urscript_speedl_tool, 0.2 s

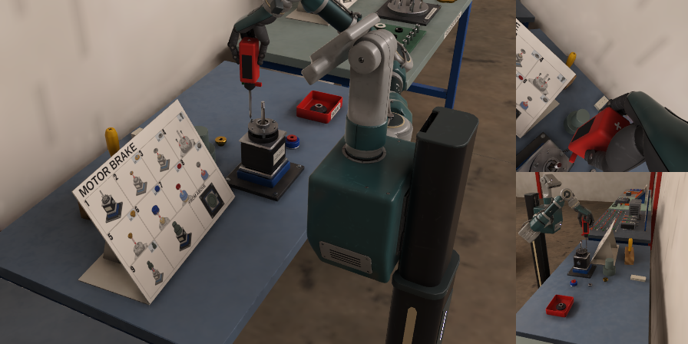R -34 694 1491, -2 100 -3, -97 -2 24, 35, tips 18 20 124, 24 70 125, 5 70 125, -10 43 56, -22 41 51. Base. Camera 1803, -1 57 82, 100 2 0

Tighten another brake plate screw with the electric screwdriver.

speedl(in_tool([-0.001, -0.007, 0.009, 0.00, 0.00, 0.00]), a=5)
rq_move(200)
set_thumb([0.000, 0.000, 0.000])
set_index([0.000, 0.000, 0.000])
set_middle([0.000, 0.000, 0.000])
set_ring([0.000, 0.000, 0.000])
set_little([0.000, 0.000, 0.000])
set_base([0.000, 0.000, 0.00])
